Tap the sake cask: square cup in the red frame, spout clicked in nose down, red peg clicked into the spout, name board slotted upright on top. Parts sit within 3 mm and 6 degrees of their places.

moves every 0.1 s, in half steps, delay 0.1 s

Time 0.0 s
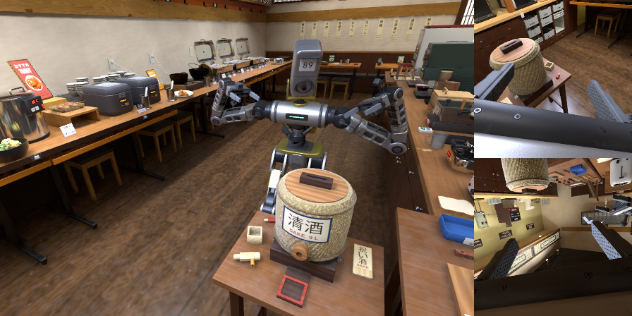C527 R515577553556523420580511559110e467623636 L623583504413530461472537589110e699633536

hold
B502500503
B506500512
B511500524
B517501535
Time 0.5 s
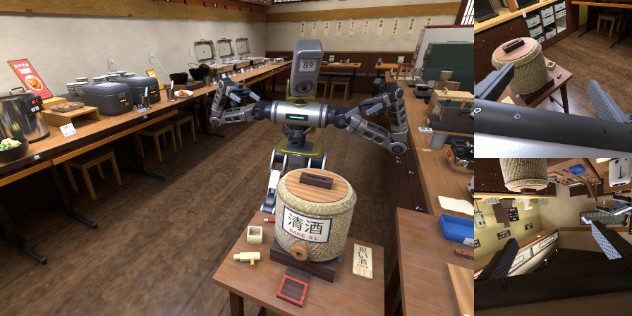C527 R516577547560523423577511563110e465623629 L626583503415530456468537587110e700633538

R501500497 B522501545
L502500499 B526501555
B530501563
B533502568
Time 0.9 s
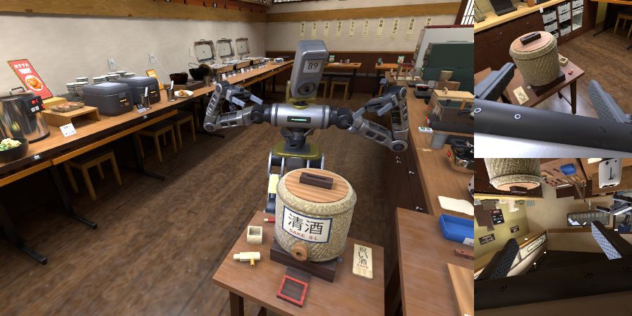C527 R520577526571523433567511574110e457623597 L636583500423530444455537581110e704633546

B535503572
B536503575
B536502575
B535502574
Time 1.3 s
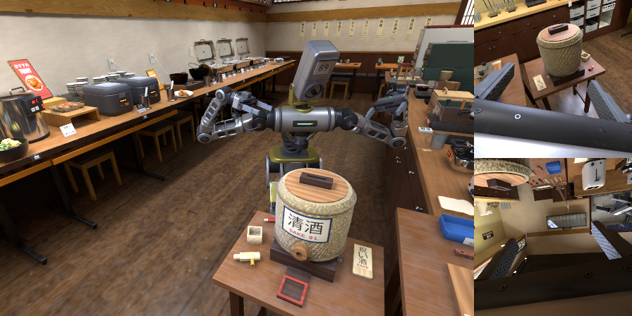C527 R533577497584523451548511587110e455623552 L652583498438530428438537569110e707633558

B533503571
B531502565
B528502558
B524501550
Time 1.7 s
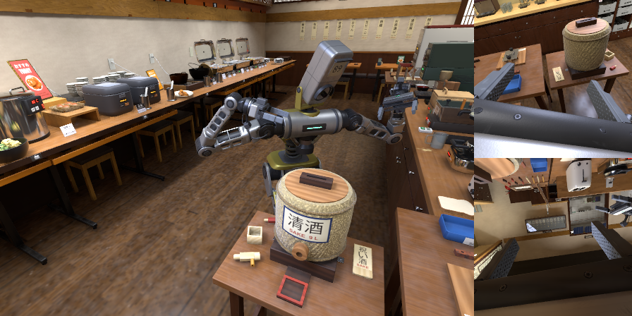C527 R550577474592523469529510595110e462623512 L666583500454530417425537555110e708633570

B519501541
B514500530
B509500519
R498500501
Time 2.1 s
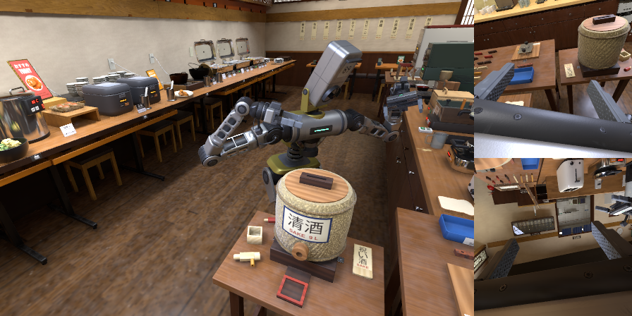C527 R560577464595523479519510598110e468623494 L672583502462530412420537547110e707633576

L499500498
hold
R498500501
hold
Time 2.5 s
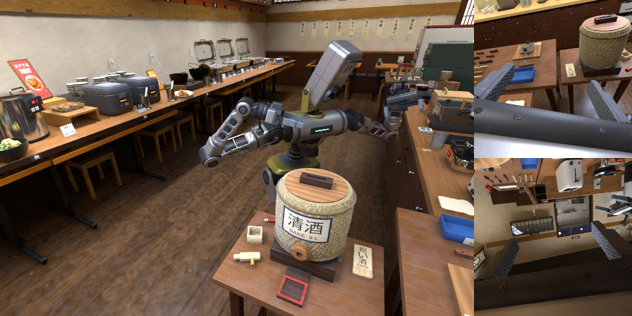C527 R559577465595523478520511597110e468623494 L672583501462530412420537547110e707633576

R500500500
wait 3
R500504500 L500504500
R500518500e500518500 L500518500e500518500
R500534500e500534500 L500534500e500534500
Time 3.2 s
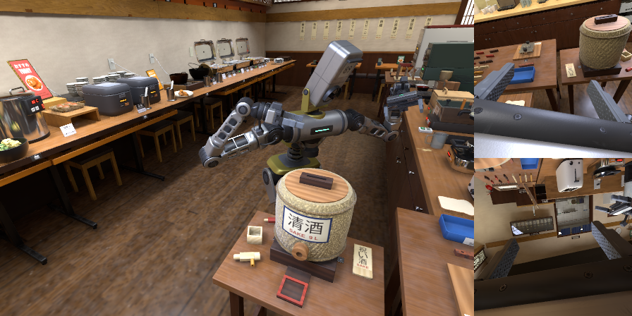C527 R559579465595523478520511597110e468625494 L672585501462530412420537547110e707635576

R500544500e501544502 L500544500e498546501
R500548500e502548503 L500548500e496548500
R500544500e501544502 L500544500e497546499
R500538500e500538500 L500538500e500536500
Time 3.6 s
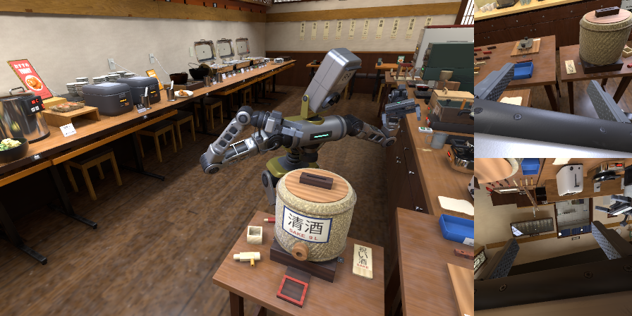C527 R559588465595523478520511597110e469635495 L672594501462530412420537547110e706645576

R500532500e499532498 L500532500e504530500
R500520500e497520495 L500520500e509520499
hold
hold
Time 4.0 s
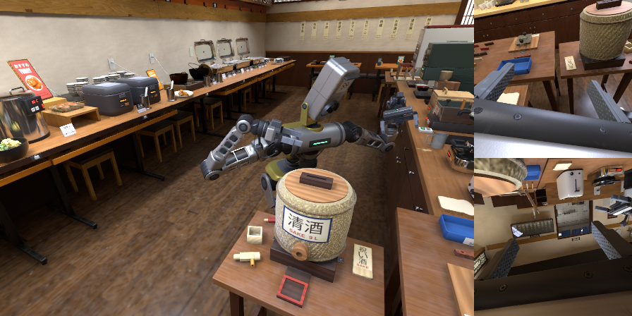C527 R559594465595523478520511597110e468640494 L672600501462530412420537547110e707649576

L500500500
hold
hold
R487504501
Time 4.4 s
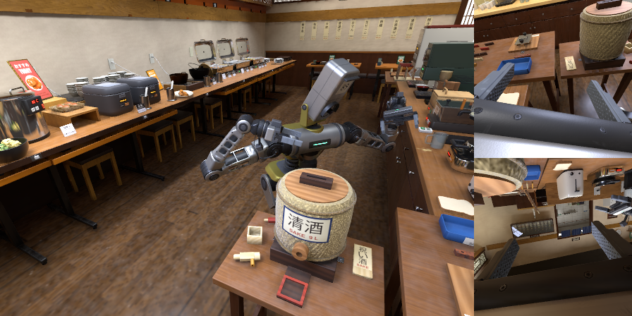C527 R559593465595523478520511597110e468640494 L672600501462530412420537547110e707649576

R469510499
R447526492501500502500
R431544485502500503493
R428560479503500510500
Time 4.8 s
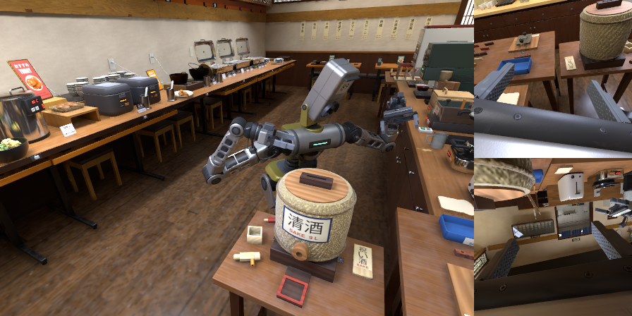C527 R546601463595525479519510598103e471650497 L672600501462530412420537547110e707649576

R430570476505500516494
R437576472506500518500e512534528
R442580471506500518494e510526529
R445582469507500517500e509524527
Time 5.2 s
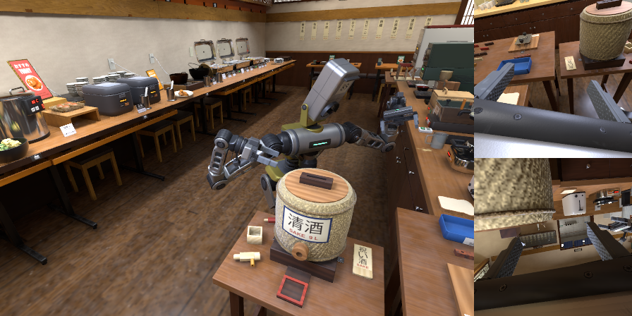C527 R532618457591537480518508598091e474659503 L672600501462530412420537547110e707649576

R448582470506498515495e509520523
R451582468505498513500
R453582467505498513500
R456584468507498512500e494494529
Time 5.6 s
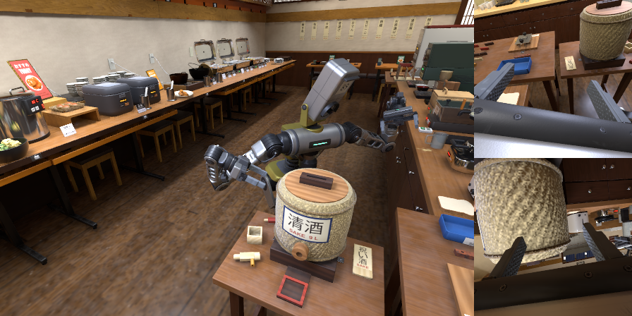C527 R521636450587546484515505599086e476663508 L672600501462530412420537547110e707649576

R459586468507498512500e487484533
R462586466505498513500e483474526
R464588465505498513500e486478512
R467588466507496512500e493488500
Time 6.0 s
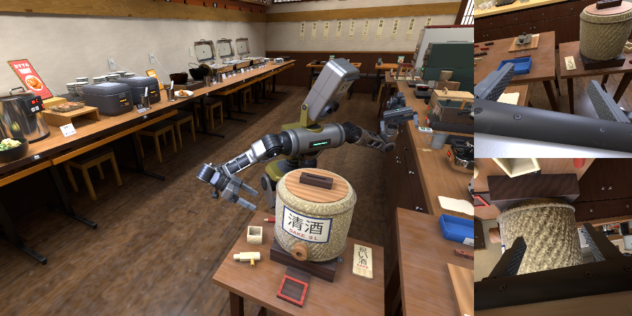C527 R513656442583554489512501599086e473659513 L672600501462530412420537547110e707649576

R470586469505496509500e497496490
R479576473501498506500
R490560478
R497536488
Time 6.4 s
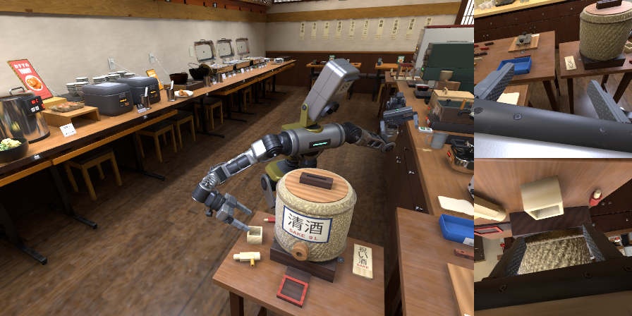C527 R509671437582557491511500599086e473659511 L672600501462530412420537547110e707649576

R501518495
hold
hold
hold
R509512499
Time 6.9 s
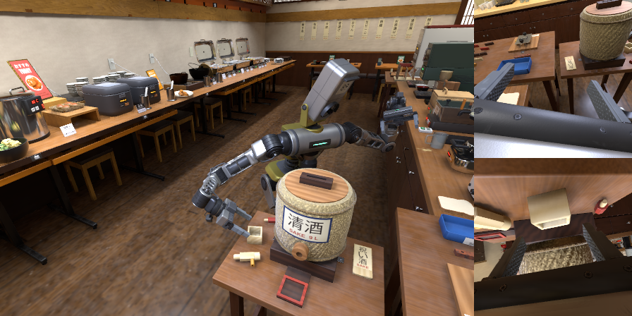C527 R509672437581557491511500599086e473659511 L672600501462530412420537547110e707649576

R519526501503500501500
R523534500
R522536499
R521532500
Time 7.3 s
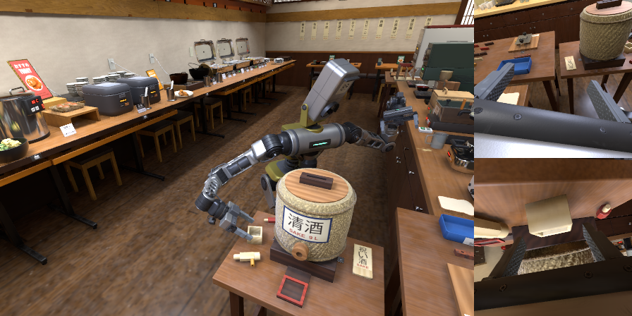C527 R513678437581558492511499599086e475662512 L672600501462530412420537547110e707649576

R516524500
R511516498
R506508499
R502504499
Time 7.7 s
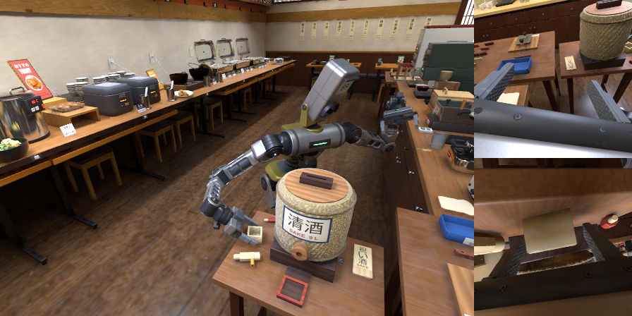C527 R517683436581558492511499599086e476663512 L672600501462530412420537547110e707649576

hold
hold
R498500501500500500460
R500500500500500500460
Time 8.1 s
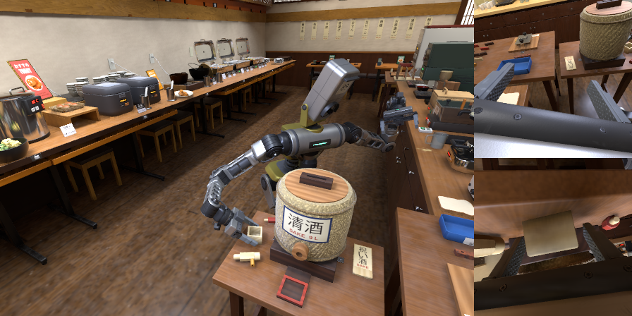C527 R517683436581558492511499599086e476663512 L672600501462530412420537547110e707649576

R500500500500500500460
R500500500500500500490
R500500500500500500490
R500500500500500500490
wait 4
R500488500
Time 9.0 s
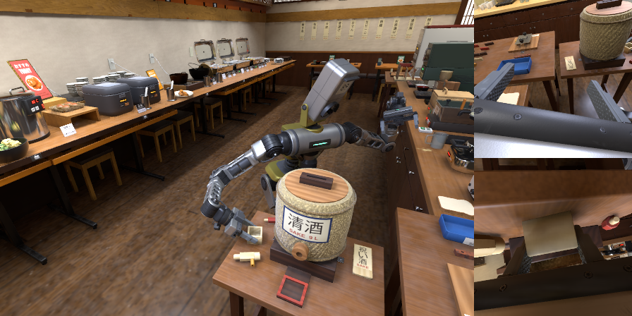C527 R516683436581558491511499599057e476663512 L672600501462530412420537547110e707649576

R498476497
R495466487
R493456472499502498500
R488452447498506497500
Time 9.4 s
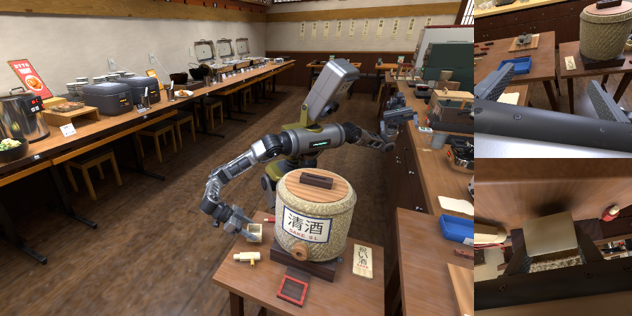C527 R515675432582557490512500599057e474660509 L672600501462530412420537547110e707649576

R485456423496510493500
R489466409496514493500
R495478404498516492500
R504488399498518492500
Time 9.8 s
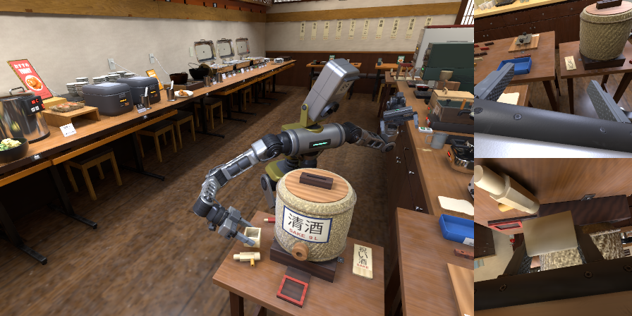C527 R513669414583553482520500598057e473653495 L672600501462530412420537547110e707649576

R514496397497518495500
R529504402498518497500
R539510408499516498500
R554516418501516502500
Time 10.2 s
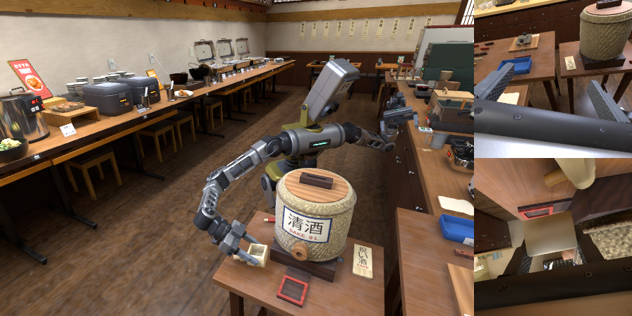C527 R520669390581550471534500594057e478650480 L672600501462530412420537547110e707649576

R569520428503516505500
R581522444504514507500
R586524457502514508500
R577524474502510508500
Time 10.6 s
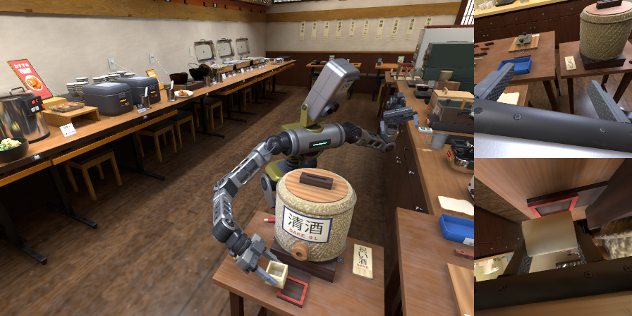C527 R536674379575556464544500590057e487654470 L672600501462530412420537547110e707649576

R559522487503506505500
R536514495
R516508500
hold
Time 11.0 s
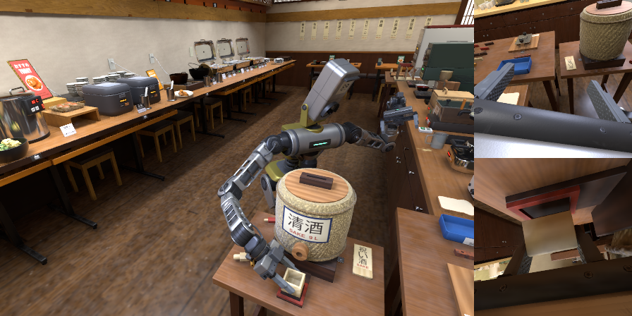C527 R543677378573557463546500589057e490655468 L672600501462530412420537547110e707649576

hold
hold
R498506501
R498512501
R498516501
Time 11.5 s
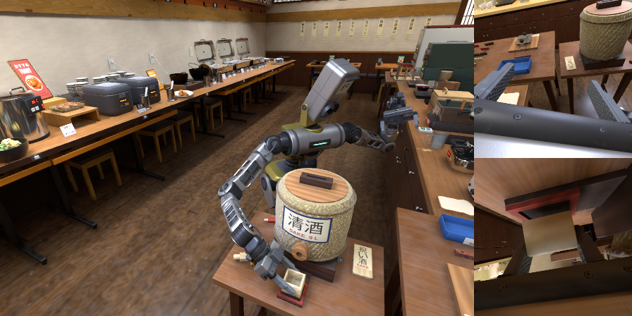C527 R543678378573557463545500589057e490656469 L672600501462530412420537547110e707649576

R501518502e506512503
R501516502
R500512500499500503500
hold
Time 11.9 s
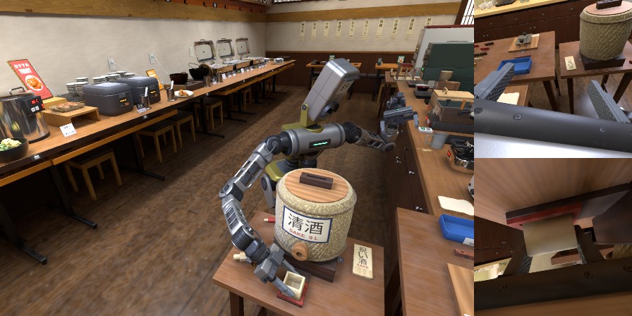C527 R543681378573557463545500589057e491658469 L672600501462530412420537547110e707649576

R500502500500500500500
hold
hold
R500502500500500500521
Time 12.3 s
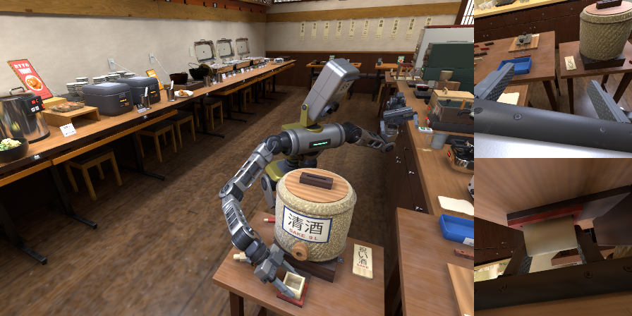C527 R543681378573557463545500589057e491658469 L672600501462530412420537547110e707649576

hold
hold
hold
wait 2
R480488509
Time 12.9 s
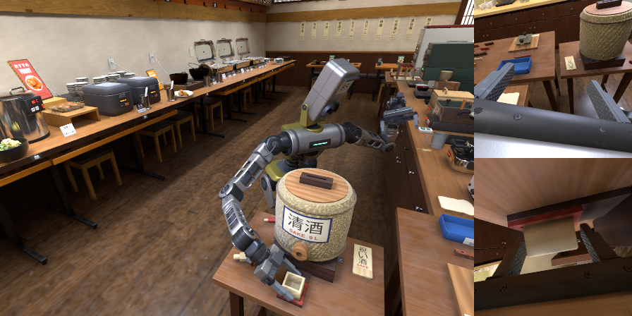C527 R542681378573557463545500589078e491658469 L672600501462530412420537547110e707649576

R460476519502504499500
R449472523505516497500
R448476521510528494500
R454478517512532493500
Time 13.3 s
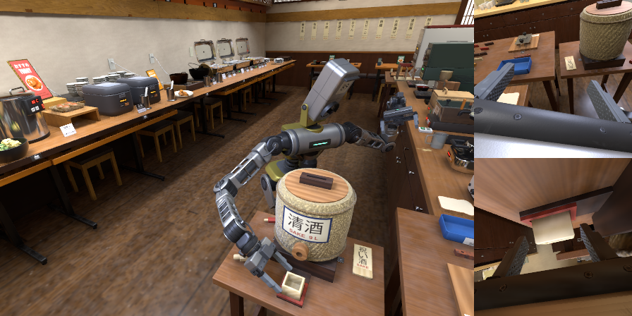C527 R531676383568558455558494581078e482653477 L672600501462530412420537547110e707649576

R462482515512532493500
R469486511512532493500
R473490509513532495500
R473492509513532495500e475466528
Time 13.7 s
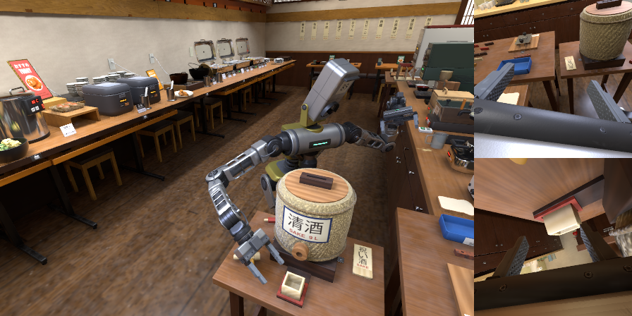C527 R525673385560559446574485565078e474646485 L672600501462530412420537547110e707649576

R472492512512534493500e477466527
R474492511512532493500
R475492510513532495500
R475492510513532495500
